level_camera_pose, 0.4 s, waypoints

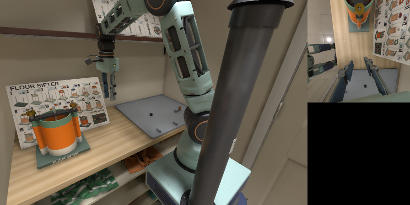R -205 265 667, 0 100 0, -79 0 62, 41. Base. Camera 499, 2 40 92, 100 -6 0
R449566417500600500421500562041 B500500500

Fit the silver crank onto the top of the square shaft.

R477575439500600500426500567041
